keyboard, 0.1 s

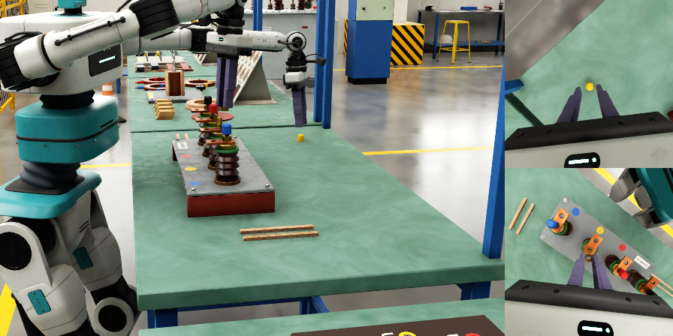R -67 308 1606, -8 100 -6, -62 0 79, 18. L 160 467 2101, 9 100 -3, -33 0 -94, 37. Base. Camera 532, 0 28 96, 100 0 0

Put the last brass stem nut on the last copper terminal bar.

R> x18
